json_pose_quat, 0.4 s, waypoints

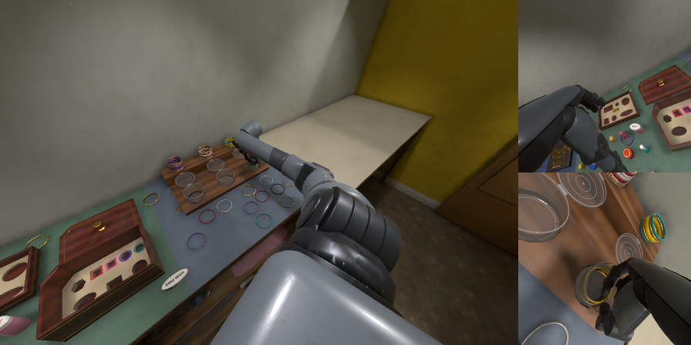R 522 -621 47, -42 -20 -89, 90 -23 -37, 4, tips 17 32 107, 25 60 109, 6 44 72, -13 40 64. L 537 273 383, 0 0 -100, -100 0 0, 96, tips 17 13 122, 29 -106 123, 6 -107 125, -18 -107 121. Base. Head -54 43. Camera 99 -67 630, 43 -59 -68, -81 -59 0
{"right": {"position": [0.522, -0.621, 0.047], "rotation": [0.058, -0.749, -0.618, 0.230], "gripper": 0.004, "thumb": [0.017, 0.032, 0.107], "index": [0.025, 0.060, 0.109], "middle": [0.006, 0.044, 0.072], "ring": [-0.013, 0.040, 0.064]}, "left": {"position": [0.537, 0.273, 0.383], "rotation": [0.000, -0.707, 0.707, 0.000], "gripper": 0.096, "thumb": [0.017, 0.013, 0.122], "index": [0.029, -0.106, 0.123], "middle": [0.006, -0.107, 0.125], "ring": [-0.018, -0.107, 0.121]}, "base": [0.000, 0.000, 0.000], "head": [-0.942, 0.752]}

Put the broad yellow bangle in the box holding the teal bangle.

{"right": {"position": [0.522, -0.621, 0.055], "thumb": [0.017, 0.032, 0.108], "index": [0.025, 0.062, 0.110], "middle": [0.006, 0.044, 0.074], "ring": [-0.013, 0.041, 0.066]}}
